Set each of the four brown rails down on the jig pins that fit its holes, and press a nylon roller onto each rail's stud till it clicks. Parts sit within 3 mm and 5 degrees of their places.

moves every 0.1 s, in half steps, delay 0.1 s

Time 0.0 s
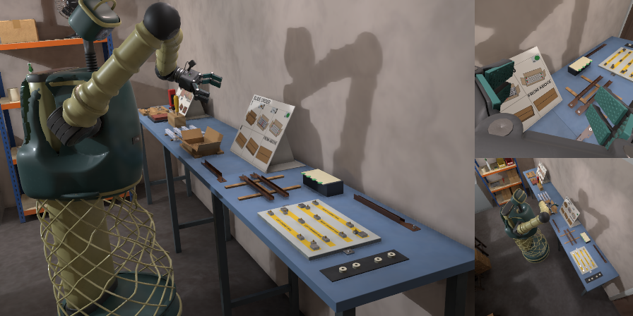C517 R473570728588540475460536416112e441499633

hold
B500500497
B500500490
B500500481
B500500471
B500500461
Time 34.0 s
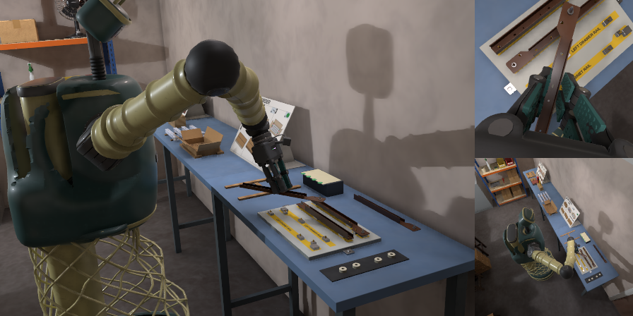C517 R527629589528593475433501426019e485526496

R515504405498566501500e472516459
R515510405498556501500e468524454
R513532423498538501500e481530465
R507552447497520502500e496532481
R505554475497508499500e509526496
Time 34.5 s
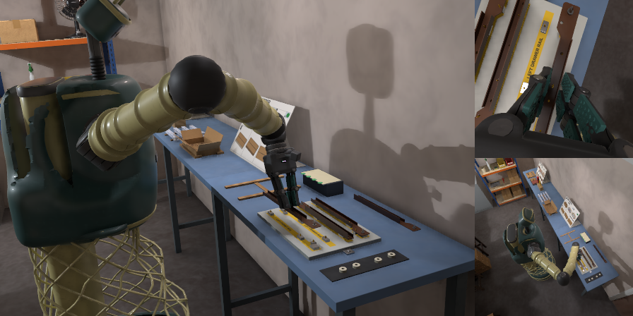C517 R530637566514593465407500463018e479533485

R502542492
R500522500500500500500
hold
hold
R498498501
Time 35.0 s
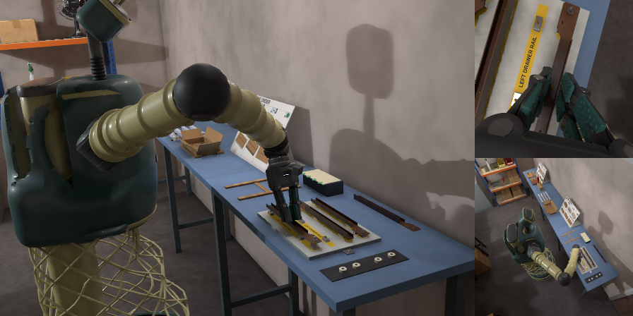C517 R530642566514593465407500463018e480536486

hold
hold
R498502501
R497506499
R497508499
R498510501
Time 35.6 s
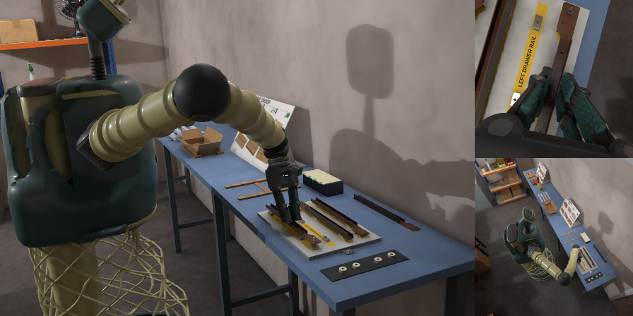C517 R530642566514593465407500463019e481536486

R501510502
R501510502
R498510501
R498508501
hold
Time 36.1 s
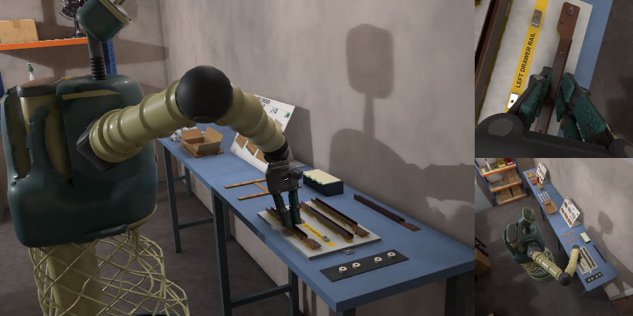C517 R530645566514592465407500463019e482537486

R500498500
hold
hold
hold
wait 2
R498500501500500500514
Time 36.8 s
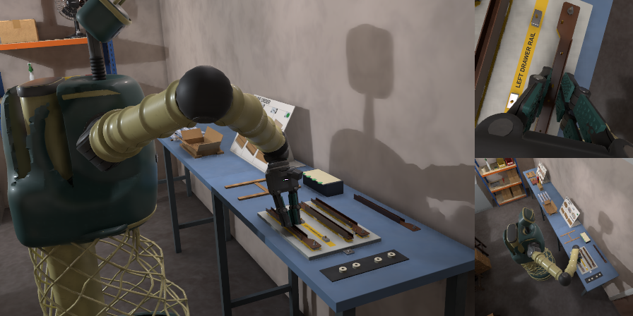C517 R530645566514593465407500463018e482537486

R500494500500500500519
R504466502500498500500
R511436505500494500500
R531426513498474501500
R558434521497452502500
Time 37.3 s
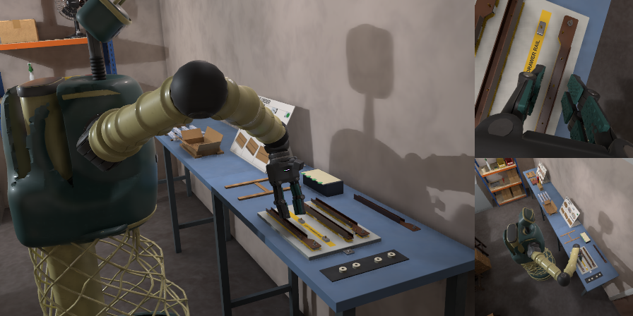C517 R535632567519592467413499450038e478532485

R575458528497438502500
R579480530497428502500
R576494530497422502500e508510502
R572498531496422501500e507516495
R565500531497420499500
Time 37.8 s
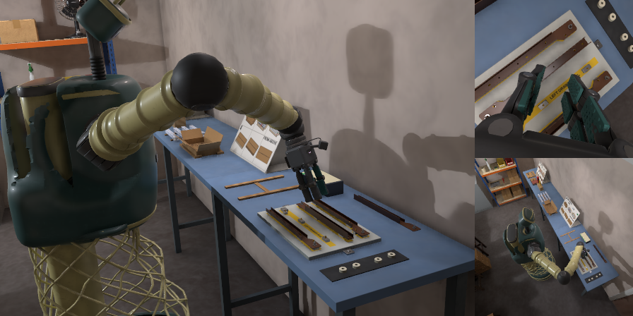C517 R556628576534592482466494406038e480531488

R559500530497420499500
R555500527496420498500
R552500530498420497500
R548500528498422497500
R544500525498424497500
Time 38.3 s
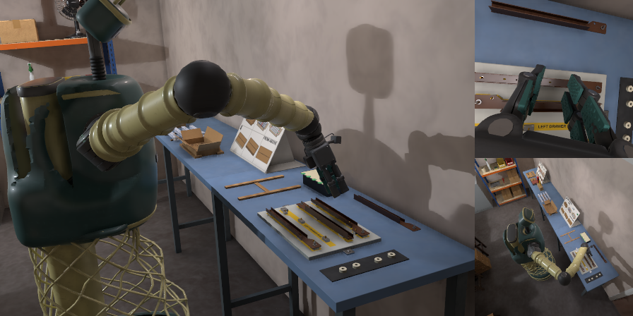C517 R569628583539592505532491406038e481535486

R541500525498426497500
R540502523499430496500e511532495
R539502522499432496500e515536497
R540502519499434496500
R540500519501434497500
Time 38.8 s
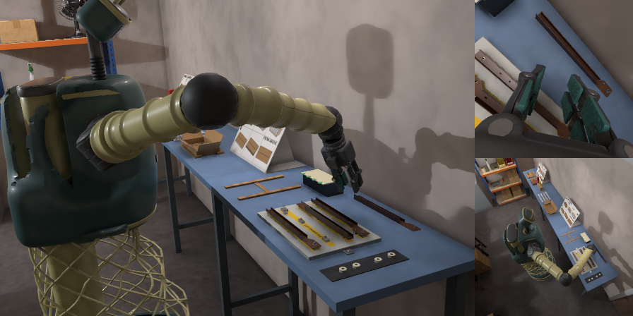C517 R580628589531591527583488446038e485542487

R540500519501434497500
R541500518501434494500
R549502518501434494500
R556500517499432496500
R560510520501436497500
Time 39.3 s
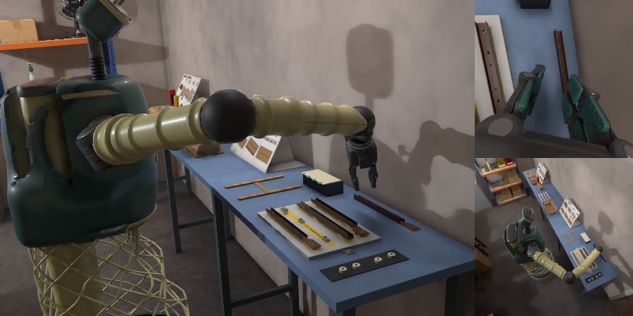C517 R593628593511591541599485506038e496552494

R560528520502444496500
R546542514502460496500
R525548507501480497500
R507536503
R499514503
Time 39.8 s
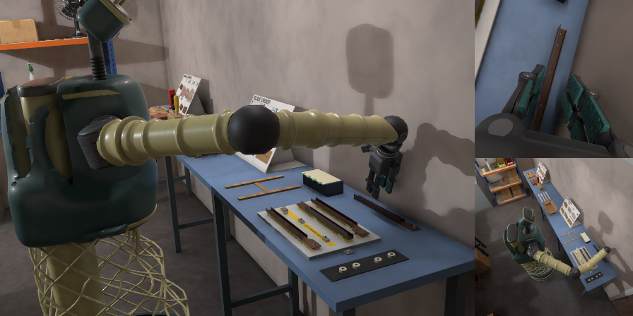C517 R603638596499590544592484536038e506562504

R498500501499500498500
hold
hold
hold
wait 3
R499524503501500497500
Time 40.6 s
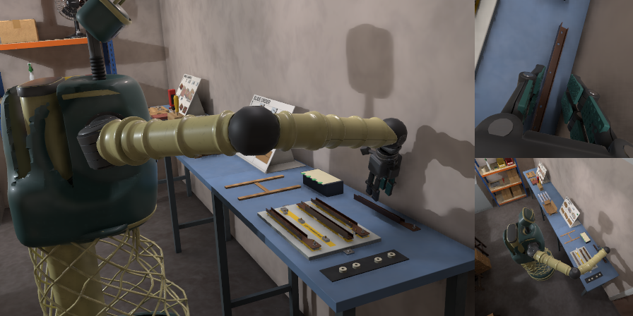C517 R603638596499590543592483536038e506562504

R499550503502500496500
R498554501502500496500
R500542500
R498520501
hold
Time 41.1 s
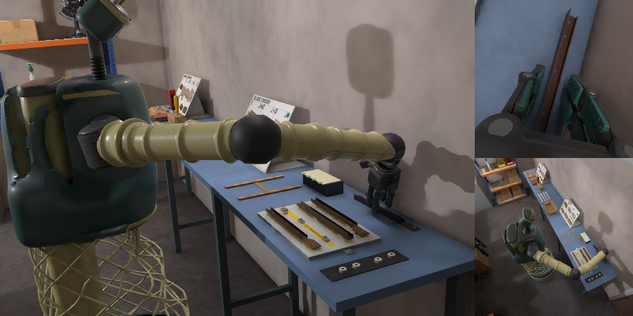C517 R603649597502590544591480536038e506567504

hold
R500500500500500500462
hold
hold
hold
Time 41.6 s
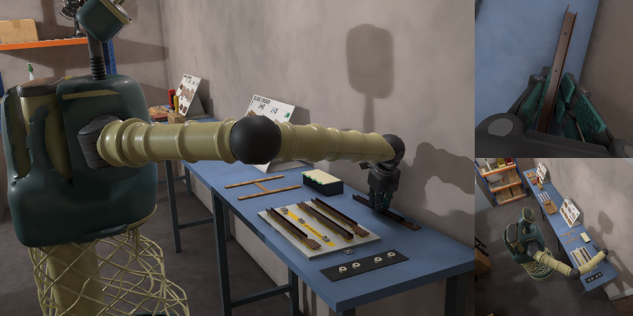C517 R603649596502590544591480536019e506567504

hold
hold
R499468503
R497436499
R485412496
R469408490500502500500
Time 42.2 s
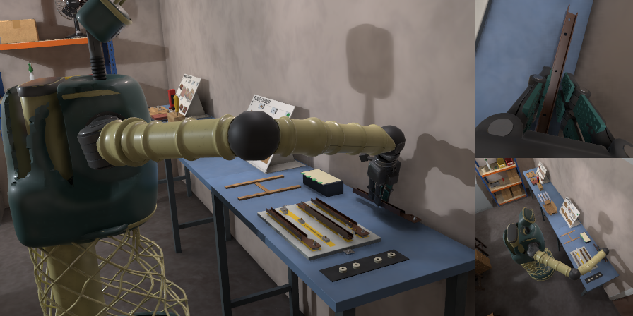C517 R601635596502590544591480536019e504562502

R446432481499518503500
R427462475499536503500
R430484476501552504500
R446494481501562504500
R459498487501566504500
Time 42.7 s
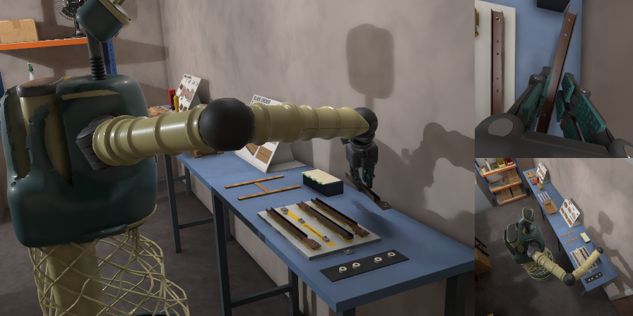C517 R585628590519590540598482493019e489552487

R464498486501566504500
R465498485502566506500
R470498484502566506500
R474498487501566504500
R473498485502568503500
